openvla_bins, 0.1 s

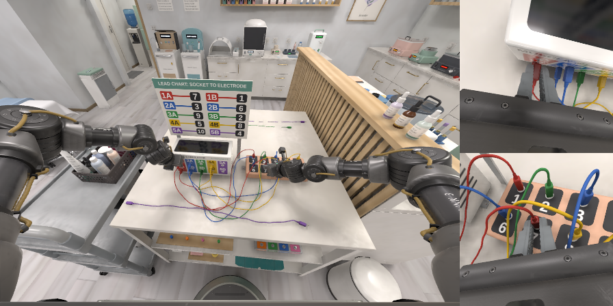R 196 69 811, -32 -2 95, 91 -30 30, 12. L -263 58 774, 4 29 96, 100 6 -6, 12. Base. Head 0 45. Camera 689, 0 -71 -71

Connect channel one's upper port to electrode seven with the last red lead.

128 128 128 128 128 128 0 128 128 127 128 128 128 0 128 128 128 128 128
